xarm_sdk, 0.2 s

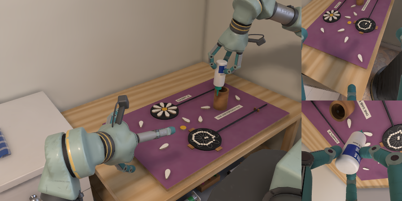R 488 -314 1034, 32 -7 -94, -30 94 -17, 34, tips 0 -27 146, 19 11 145, -23 12 146. L 417 126 1015, 29 -83 -48, -78 -49 39, 142, tips 0 82 147, 71 -41 147, -71 -41 147. Base. Camera 12 445 1430, 64 -57 -52, -68 -73 -3
right.set_servo_cartesian([488.4, -313.8, 1033.5, -169.9, 16.4, -159.1])
right.set_gripper_position(201)
right.move_thumb(0.0, -26.6, 146.2)
right.move_index(19.3, 11.0, 145.2)
right.move_middle(-22.5, 12.0, 146.1)
left.set_servo_cartesian([416.6, 126.5, 1015.2, 141.1, -51.8, -25.2])
left.set_gripper_position(850)
left.move_thumb(0.0, 82.0, 146.6)
left.move_index(71.1, -41.0, 146.5)
left.move_middle(-71.1, -41.1, 146.5)
base.move(0.0, 0.0, 0.0)

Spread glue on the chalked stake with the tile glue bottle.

right.set_servo_cartesian([515.8, -374.8, 1040.4, -169.3, 15.6, -166.1])
right.set_gripper_position(111)
right.move_thumb(0.0, -18.6, 143.2)
right.move_index(17.8, 10.2, 144.6)
right.move_middle(-14.0, 2.1, 141.7)
left.set_servo_cartesian([416.4, 126.7, 1015.3, 141.1, -51.7, -25.2])
base.move(-0.1, 0.0, 0.0)
